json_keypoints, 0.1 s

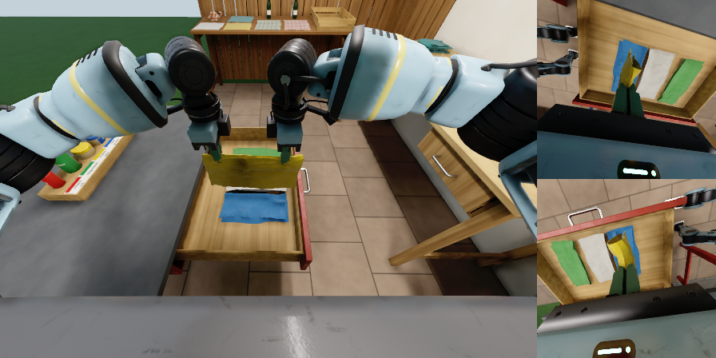R 516 -43 967, -1 -1 -100, -100 0 1, 2. L 519 128 969, 0 0 -100, 100 0 0, 2. Base. Head 0 52. Camera 192 0 1297, 61 0 -79, 0 -100 0
{"right": {"points": [517.2, -41.6, 1086.8, 526.9, -42.7, 966.6, 504.6, -42.8, 966.9]}, "left": {"points": [519.3, 128.7, 1089.5, 530.5, 128.3, 969.5, 508.3, 128.3, 969.5]}, "base": [0.0, 0.0, 0.000], "head": [-0.001, 0.909]}

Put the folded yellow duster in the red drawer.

{"right": {"points": [517.1, -42.2, 1086.8, 525.6, -43.2, 966.7, 505.6, -43.3, 966.9]}, "left": {"points": [519.1, 129.0, 1089.0, 529.2, 128.6, 969.0, 509.2, 128.6, 969.0]}, "base": [0.1, 0.0, 0.000]}
